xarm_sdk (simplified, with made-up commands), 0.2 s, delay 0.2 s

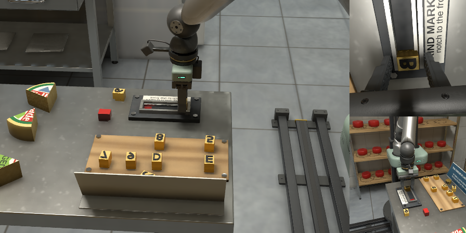R 536 -93 899, 1 0 -100, 0 -100 0, 46. Camera 471 1041 1683, 6 -80 -59, -100 -7 -1
arm.set_servo_cartesian([535.5, -93.2, 898.8, 179.8, -0.5, 0.0])
arm.set_gripper_position(357)

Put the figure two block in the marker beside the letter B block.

arm.set_servo_cartesian([536.7, -89.5, 918.6, 179.8, -0.5, -1.7])
